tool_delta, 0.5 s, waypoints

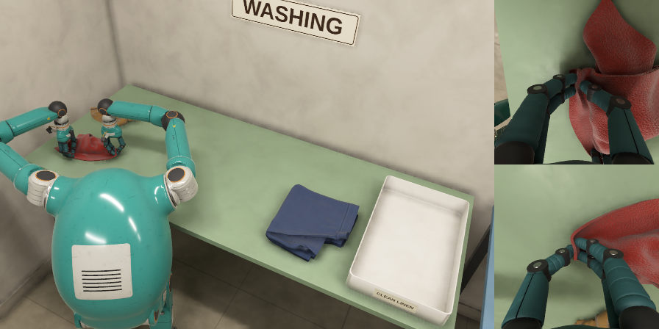R -546 1267 1521, 0 100 0, -99 0 17, 0, tips 0 -8 147, 12 5 148, -12 6 148. L -744 1277 1508, 1 100 0, 26 -1 97, 4, tips 0 13 147, 12 -7 147, -12 -8 147. Base. Camera 1297, 2 66 75, 100 -3 0

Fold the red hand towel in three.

R500499473494496525501t500520490i500483492m500486493 L501503471495501494496t500481491i500513494m500515494 B500500500
